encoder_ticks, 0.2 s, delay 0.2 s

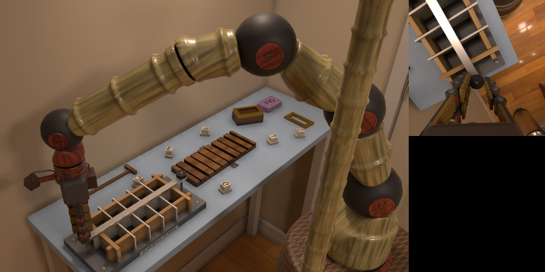R joints -66 22 23 76 0 59 161, 293 599 101, 0 0 -100, -100 9 0, 29. Torso joints 138. Camera -440 662 834, 74 -37 -56, -44 -90 2
1293,2297,2307,2911,2048,2722,3883,29,138

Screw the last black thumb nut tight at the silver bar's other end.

1293,2298,2306,2909,2048,2724,3560,43,138
